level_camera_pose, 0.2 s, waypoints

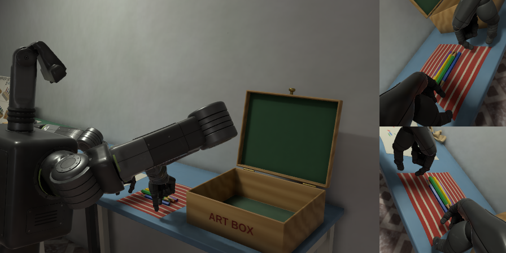R -110 576 1222, 0 100 0, 16 0 99, 17, tips 15 24 124, 15 70 125, 6 44 74, -10 41 66, -21 39 59. L -243 575 1338, 0 100 0, -94 0 -35, 17, tips 15 -24 124, 16 -69 126, 6 -43 74, -10 -40 66, -21 -39 60. Base. Camera 615, 0 25 97, 100 1 0
R472644555500600500516500599017t500500500i500500500m500500500r500500500l500500500 L439644585500600500406500465017t500500500i500500500m500500500r500500500l500500500 B500500500

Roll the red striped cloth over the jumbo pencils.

R473647556500600500517500599017t500501500r500500499 L439647584500600500406500465017 B500499500
